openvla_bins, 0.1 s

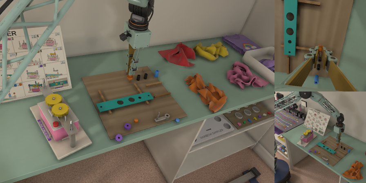R -31 -112 1161, -14 74 66, -44 -65 63, 13. Base. Camera 780, 14 -74 -66

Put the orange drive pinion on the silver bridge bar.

123 130 116 127 134 133 0 128 128 128
